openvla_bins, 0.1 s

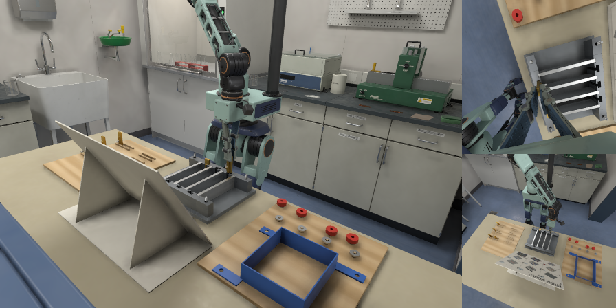R -3 1 1000, -3 92 39, -64 28 -71, 7. Base. Camera 521, 3 -92 -40

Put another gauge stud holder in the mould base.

128 129 129 128 128 128 0 128 128 128
